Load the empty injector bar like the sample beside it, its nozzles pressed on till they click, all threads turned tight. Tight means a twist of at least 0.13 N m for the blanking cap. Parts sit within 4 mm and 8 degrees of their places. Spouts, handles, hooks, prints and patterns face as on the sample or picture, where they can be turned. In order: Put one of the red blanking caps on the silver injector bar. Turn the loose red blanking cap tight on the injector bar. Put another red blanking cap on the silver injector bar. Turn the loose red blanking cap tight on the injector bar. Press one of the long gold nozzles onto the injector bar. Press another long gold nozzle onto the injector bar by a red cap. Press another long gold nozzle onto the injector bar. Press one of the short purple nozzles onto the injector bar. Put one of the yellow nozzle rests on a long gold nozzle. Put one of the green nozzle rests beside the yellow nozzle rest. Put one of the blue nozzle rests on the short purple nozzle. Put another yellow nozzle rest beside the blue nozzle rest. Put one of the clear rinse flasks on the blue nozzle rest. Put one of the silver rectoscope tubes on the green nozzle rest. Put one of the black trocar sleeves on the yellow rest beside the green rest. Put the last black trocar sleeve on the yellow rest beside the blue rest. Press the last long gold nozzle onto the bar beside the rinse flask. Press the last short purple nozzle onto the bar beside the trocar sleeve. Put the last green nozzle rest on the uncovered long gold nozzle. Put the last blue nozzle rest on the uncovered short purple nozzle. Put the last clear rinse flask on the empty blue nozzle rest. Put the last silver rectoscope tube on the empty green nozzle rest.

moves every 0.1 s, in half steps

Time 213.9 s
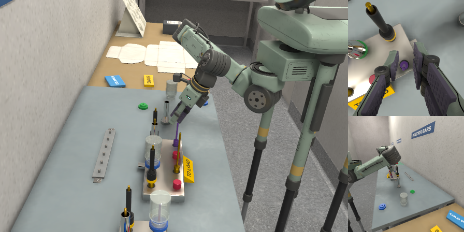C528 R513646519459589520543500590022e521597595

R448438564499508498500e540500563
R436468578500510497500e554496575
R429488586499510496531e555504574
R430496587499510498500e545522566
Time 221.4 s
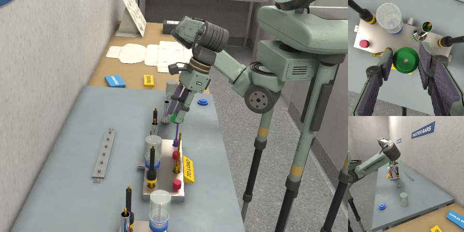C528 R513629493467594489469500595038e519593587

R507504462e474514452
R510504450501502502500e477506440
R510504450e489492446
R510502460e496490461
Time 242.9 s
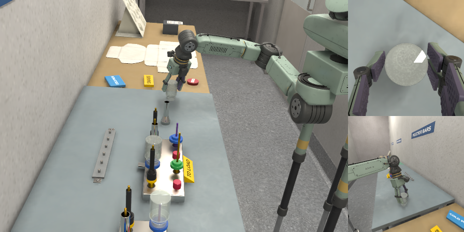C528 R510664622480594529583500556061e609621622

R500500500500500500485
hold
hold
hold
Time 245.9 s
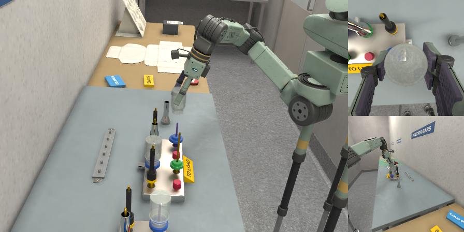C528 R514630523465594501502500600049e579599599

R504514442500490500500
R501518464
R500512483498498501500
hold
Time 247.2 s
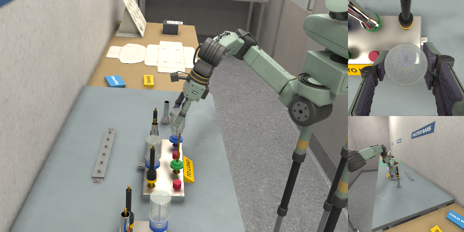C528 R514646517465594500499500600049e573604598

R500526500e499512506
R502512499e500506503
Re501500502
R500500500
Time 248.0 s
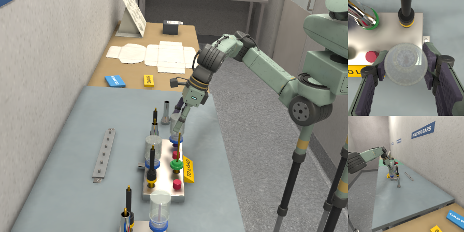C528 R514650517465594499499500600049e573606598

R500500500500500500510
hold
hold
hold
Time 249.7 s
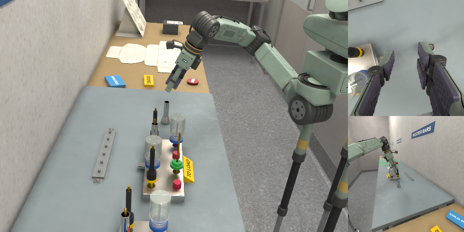C528 R507631553460591510527501596035e589602609

R484540585502518503500e533524528
R487552562502516503500e522528523
R490556540502512503500e515524516
R496550518501506502500
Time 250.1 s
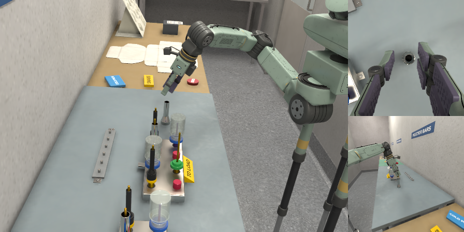C528 R505642565460590515536500593035e595608614

R500538507501504502500
R501522502
hold
hold
hold
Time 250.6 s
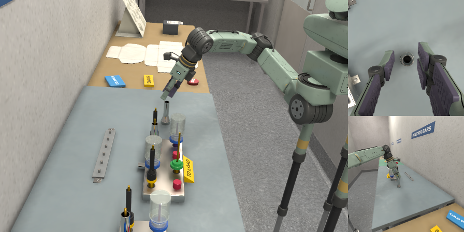C528 R505646565460590516537500593035e595610615

R498524504
R496550505
R498568504
R501568502e500528507
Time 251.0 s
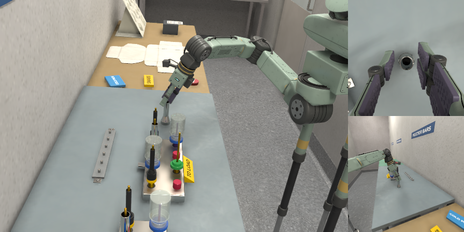C528 R504655566460590516537500593035e595615616

R500554500e501518504
R500538500
R500520500
hold
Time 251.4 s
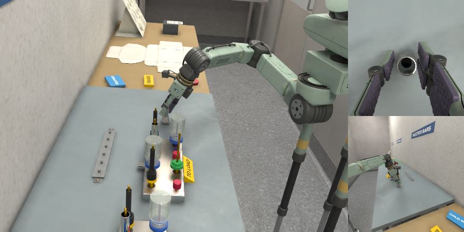C528 R504663566460590516537500593035e596619617

hold
hold
R500500500500500500481
hold
hold
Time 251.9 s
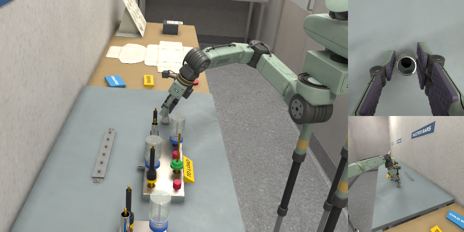C528 R504663566459590516537500593028e596619617

hold
hold
hold
R500500500500500500495
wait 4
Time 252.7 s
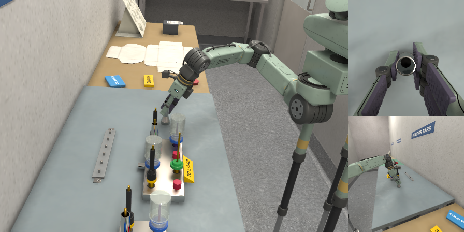C528 R504664566459590516537500593020e596619617

R500476500
R500448500500498500500
R502422499500496500500
R500408497500494500500e500456487
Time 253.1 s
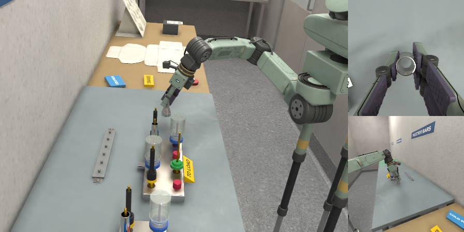C528 R505652566459590515535500594020e596615616

R500396487500492500500e497448482
R502394476500490500500e490450477
R504402462500490500500e482452473
R506408448500490500500e477454470
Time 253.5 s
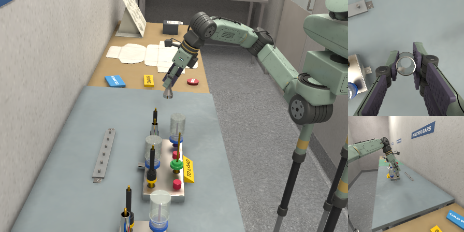C528 R505630560459590512529500596020e594605612

R509420428500488500500e470454463
R511436414500488500500e466456458
R509454406500488500500e465460456
R512468399500488500500e446484455
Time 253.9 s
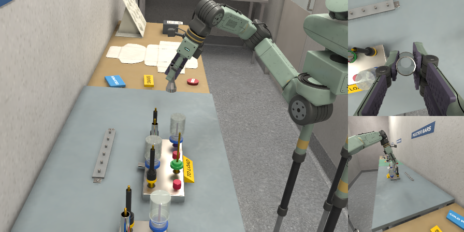C528 R507617541458590509520500598020e587595603

R512482396500486500500e436502455
R511494392500486500500
R511498392500488500500
R513500388500488500500e456478441
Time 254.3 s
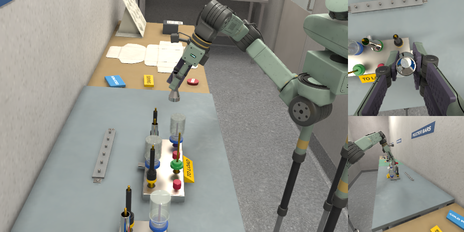C528 R510615518457590505510499599020e574594592

R512500393498488501500e449494438
R514502395498488501500e442508433
R512504393498490501500e449502428
R512504396500492500500e462488429
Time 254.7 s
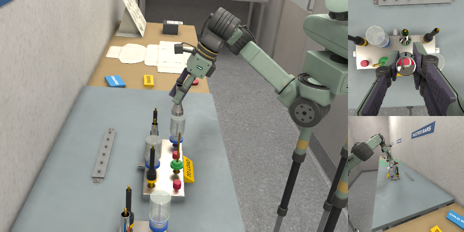C528 R512616495457590501503500600020e563593578

R512506409500492500500e471488434
R509510426e468506444
R505514446498496501500e466526458
R503516468e475524474
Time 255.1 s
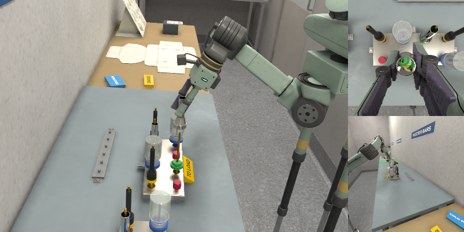C528 R514619481456590500499500600020e556593565

R502512483e490512490
hold
hold
hold
hold
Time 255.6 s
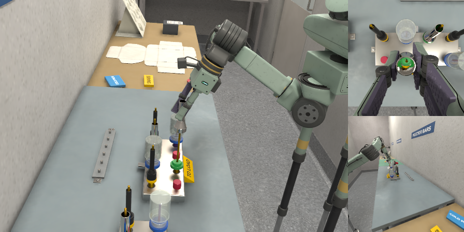C528 R514620479456590500499500600020e555595564

R501520502
R500542503
R500562503
R501570502499500498500e491530514
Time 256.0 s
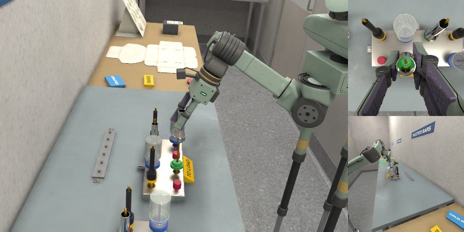C528 R514629480456590500499500600020e554598565

R502576499e491530514
R500574500e491530512
R500568500
R501556502
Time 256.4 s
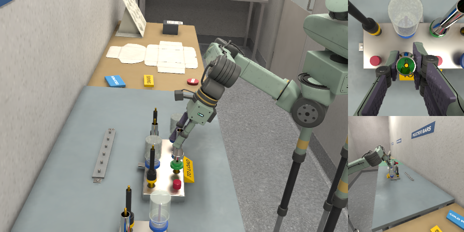C528 R514645480457590499499500600020e552605568

R501540502
R500528500
hold
R502504499
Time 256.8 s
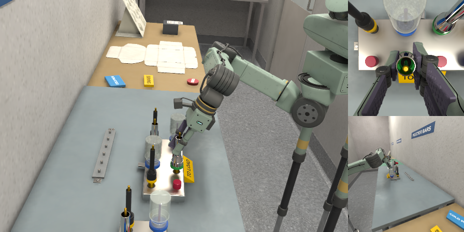C528 R514650480457590499499500600020e551609569

hold
hold
R500500500500500500512
hold
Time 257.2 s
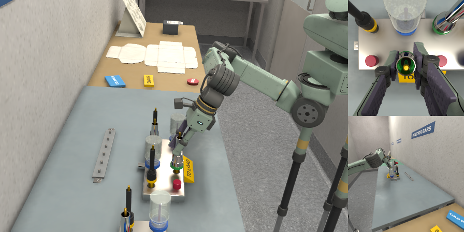C528 R514650480457590499499500600024e551609569

hold
hold
hold
hold
R500478500
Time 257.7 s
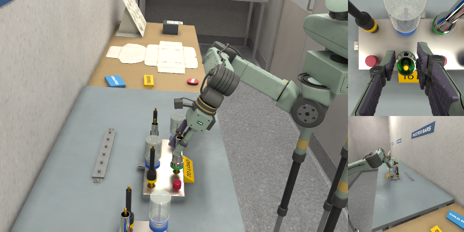C528 R514649480457590499499500600032e551609569

R500454500
R500430500e511464492
R503418500e514456489
R518410501e516454488
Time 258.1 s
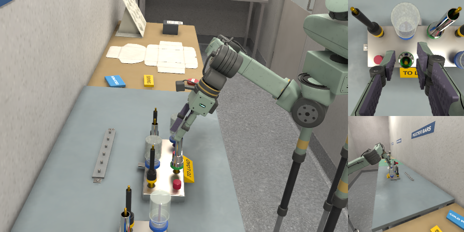C528 R515634480457590499499501600032e553602567

R538418501e516460491
R556446501e515468496
R564472499e513476500
R558486501
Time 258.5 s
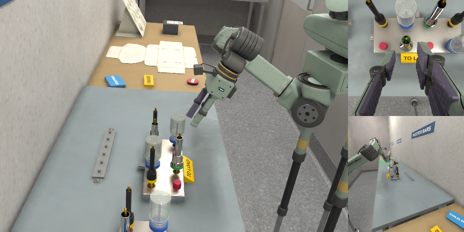C528 R527623480456590499499501600032e556595567

R547490502
R526496501502500499500
hold
hold
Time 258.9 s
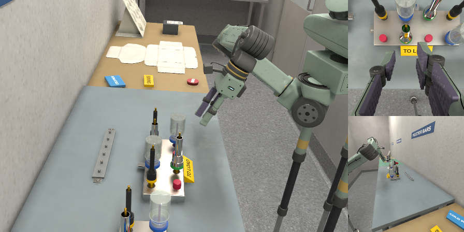C528 R532622480457590500499500600032e557593567

R500500500
hold
hold
hold
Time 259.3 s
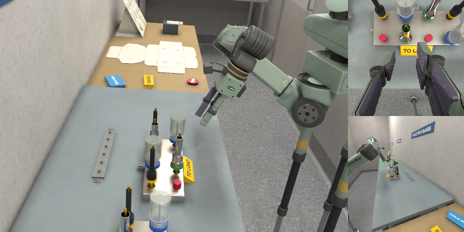C528 R532622480457590500499500600032e557593567

hold
hold
hold
hold
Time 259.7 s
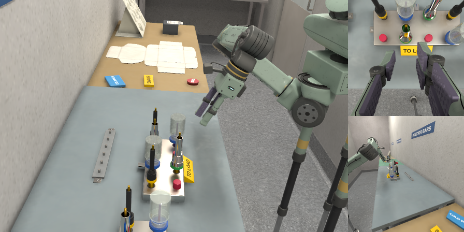C528 R532622480457590500499500600032e557593567

done
